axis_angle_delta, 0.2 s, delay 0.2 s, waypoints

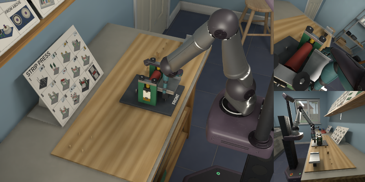R 386 -93 110, 7 -5 -100, 4 -100 5, 96, tips 15 -16 121, 21 113 119, 4 111 123, -13 111 119, -28 106 101. Base. Camera 15 1202 1237, 28 -70 -66, -93 -38 0

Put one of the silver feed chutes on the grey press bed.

position: 0.0 0.0 -0.3; thumb: -0.3 1.1 0.2; index: 0.0 -0.3 0.1; middle: 0.0 -0.7 0.2; ring: 0.0 -0.7 0.2; little: 0.0 -0.1 0.0
